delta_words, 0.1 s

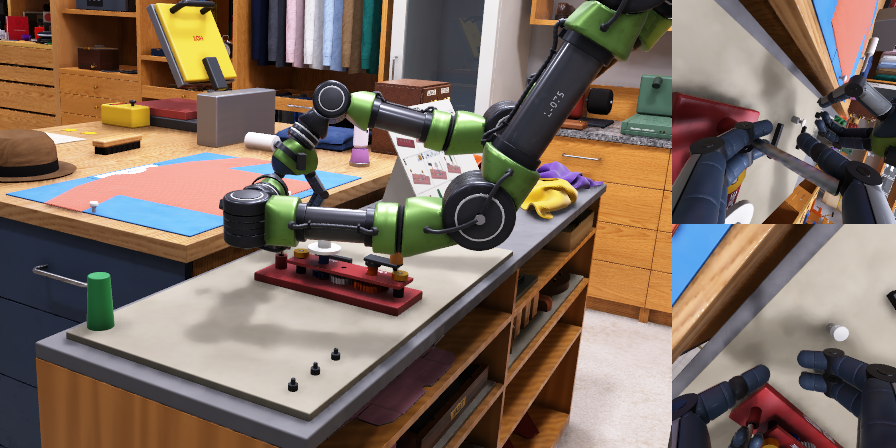R -67 391 1453, 0 100 0, 93 0 37, 25, tips 0 -22 129, 12 21 131, -12 21 131. L -79 381 1334, 17 59 79, 7 -81 58, 25, tips 0 22 146, 12 -20 147, -12 -20 147. Base. Camera 480, 1 27 96, 100 -5 0

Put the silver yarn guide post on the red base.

R right 0 open 1t500500500i500500500m500499500 L right 1 down 1 near 1 tipaway 0 close 1i500500500m500501500 B500500500
